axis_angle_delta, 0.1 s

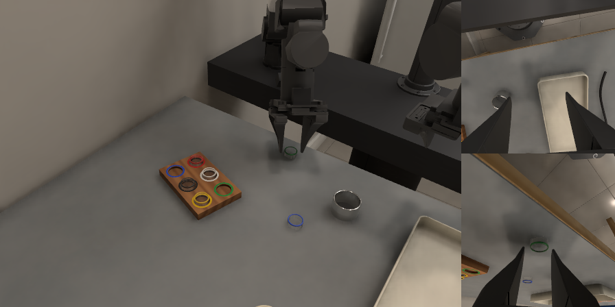R 273 -122 23, 38 32 -87, -63 77 1, 37. L 268 133 141, 4 -1 -100, 4 100 -1, 75. Camera 790 143 480, -60 -48 -64, -63 78 1

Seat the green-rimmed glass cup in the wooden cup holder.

right position: -0.2 -0.2 -0.5; rotation: -0.64 0.77 0.00 1.0
left rotation: 0.58 -0.17 -0.79 0.2
